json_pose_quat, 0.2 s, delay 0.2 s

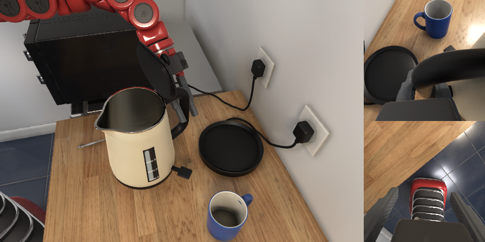R 587 95 317, 0 0 -100, 0 -100 0, 80. L 681 519 165, 61 -26 -75, -39 -92 -1, 23. Camera 879 173 602, -34 56 -76, 85 52 0
{"right": {"position": [0.587, 0.095, 0.317], "rotation": [0.001, 1.000, 0.000, -0.001], "gripper": 0.080}, "left": {"position": [0.681, 0.519, 0.165], "rotation": [0.067, 0.915, -0.190, 0.349], "gripper": 0.023}}

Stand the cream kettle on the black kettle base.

{"right": {"position": [0.587, 0.095, 0.318]}, "left": {"position": [0.683, 0.586, 0.170], "rotation": [0.010, 0.937, -0.016, 0.349], "gripper": 0.000}}
